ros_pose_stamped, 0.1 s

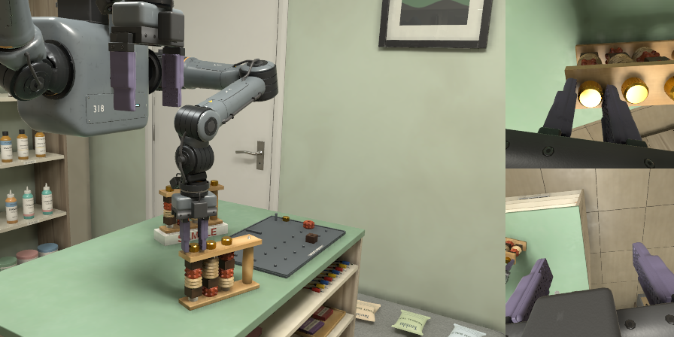R 511 -428 515, 0 0 -100, 0 -100 0, 94. L 349 -51 152, 0 0 -100, 63 78 0, 31. Base. Camera 926 -977 563, -41 89 -20, 90 43 4
right_pose: {position: {x: 0.5106, y: -0.4282, z: 0.5150}, orientation: {x: 1.000, y: 0.000, z: 0.000, w: 0.000}}
right_gripper: {position: 0.0940}
left_pose: {position: {x: 0.3495, y: -0.0514, z: 0.1519}, orientation: {x: 0.332, y: 0.943, z: 0.002, w: 0.001}}
left_gripper: {position: 0.0310}
base: {forward: 0.0000, left: 0.0000, turn_left: 0.000}

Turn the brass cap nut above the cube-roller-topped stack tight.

left_pose: {position: {x: 0.3495, y: -0.0514, z: 0.1520}, orientation: {x: 0.333, y: 0.943, z: 0.002, w: 0.001}}
left_gripper: {position: 0.0001}
base: {forward: -0.0002, left: -0.0002, turn_left: 0.000}
